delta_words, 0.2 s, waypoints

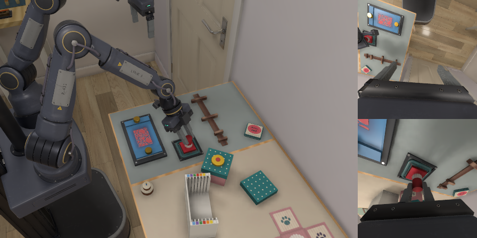R 33 884 674, 39 88 -28, 58 0 82, 26. L -131 616 982, 0 100 0, -54 0 84, 110. Base. Camera 1794, 0 76 66, 100 0 0

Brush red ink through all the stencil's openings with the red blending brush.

R up 9 tipaway 0 close 26 L right 0 tipaway 0 B500500500
